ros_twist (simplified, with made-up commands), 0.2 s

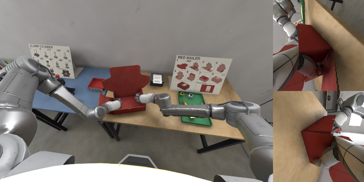R 601 9 41, 78 17 -60, -26 96 -6, 29, tips 17 40 134, 25 89 135, 6 81 135, -11 76 132. L 531 219 24, 72 31 -61, -34 94 8, 0, tips 17 -41 134, 26 -54 134, 6 -54 134, -11 -53 131. Base. Head 6 50. Camera 130 8 671, 64 7 -77, 11 -99 0

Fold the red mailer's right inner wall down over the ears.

right_twist: {linear: {x: -0.004, y: -0.002, z: -0.021}, angular: {x: 0.01, y: -0.08, z: 0.00}}
right_gripper: {position: 0.000}
right_thumb: {thumb_x: 0.013, thumb_y: 0.096, thumb_z: -0.053}
right_index: {index_x: -0.003, index_y: -0.059, index_z: -0.011}
right_middle: {middle_x: 0.000, middle_y: -0.032, middle_z: -0.013}
right_ring: {ring_x: 0.000, ring_y: 0.000, ring_z: 0.000}
left_twist: {linear: {x: 0.000, y: 0.000, z: 0.000}, angular: {x: 0.00, y: 0.00, z: 0.00}}
left_gripper: {position: 0.000}
left_thumb: {thumb_x: 0.000, thumb_y: 0.000, thumb_z: 0.000}
left_index: {index_x: 0.000, index_y: 0.000, index_z: 0.000}
left_middle: {middle_x: 0.000, middle_y: 0.000, middle_z: 0.000}
left_ring: {ring_x: 0.000, ring_y: 0.000, ring_z: 0.000}
cmd_vel: {linear: {x: 0.000, y: 0.000}, angular: {z: 0.00}}
head: {pan: 0.00, tilt: 0.00}
